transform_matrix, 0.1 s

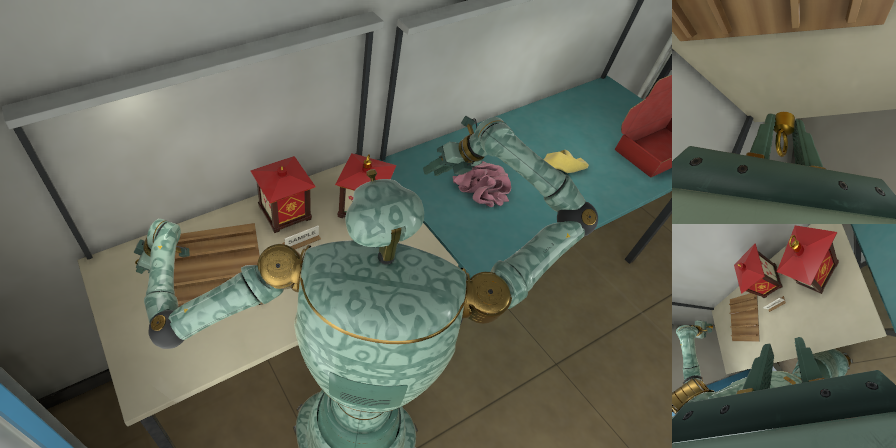R 400 -98 470, 17 58 -80, 48 -76 -45, 30. L 168 714 144, 2 53 -85, -100 -4 -5, 25. Base. Camera -649 29 1445, 64 8 -77, 16 -99 3
right matrix: 0.861 0.481 0.165 0.400 0.311 -0.755 0.577 -0.098 0.402 -0.445 -0.800 0.470; gripper: 0.030
left matrix: 0.064 -0.998 0.017 0.168 -0.845 -0.045 0.533 0.714 -0.532 -0.048 -0.846 0.144; gripper: 0.025
base: 0.000 0.000 0.000

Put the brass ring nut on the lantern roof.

right matrix: 0.861 0.481 0.167 0.400 0.311 -0.755 0.577 -0.098 0.403 -0.445 -0.800 0.471
left matrix: 0.018 -0.997 0.078 0.208 -0.846 0.026 0.533 0.668 -0.534 -0.075 -0.842 0.162; gripper: 0.000
